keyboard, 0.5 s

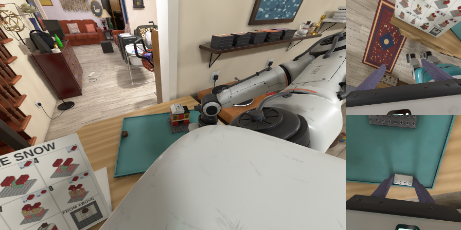R 130 507 331, 1 100 -6, 99 0 14, 72. L -301 150 -210, 0 100 0, 50 0 87, 128. Base. Head -60 40. Camera 533, 0 65 76, 100 0 0

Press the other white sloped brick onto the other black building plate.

R> r8 w1 x20
